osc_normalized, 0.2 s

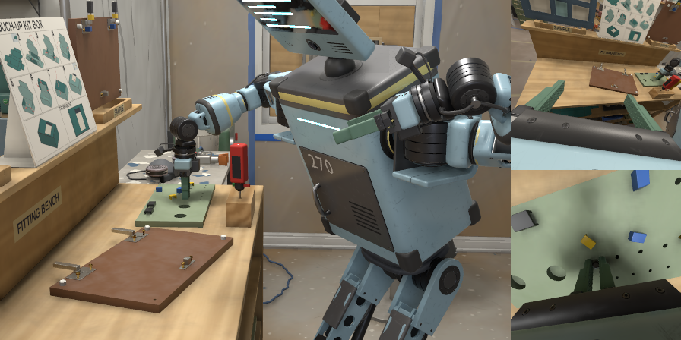R 227 -603 32, 0 0 -100, -55 -84 0, 13. L 330 331 397, 61 -69 -39, -75 -66 -1, 110. Base. Camera 1011 1200 600, -48 -84 -24, -87 50 0

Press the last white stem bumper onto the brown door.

[0.031, 0.054, 0.119, 0.000, 0.000, 0.000, 1.00, 0.000, 0.000, 0.000, 0.000, 0.000, 0.000, -1.00, 0.000, 0.000, 0.000]
